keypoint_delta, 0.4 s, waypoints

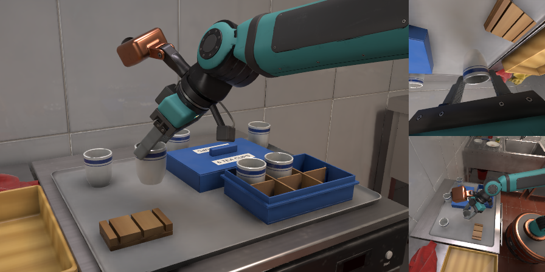R -91 239 689, -60 76 26, -40 0 -92, 56. Camera 1211, 0 30 95, 100 -2 0

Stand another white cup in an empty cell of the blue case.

R671458493488502482506502486
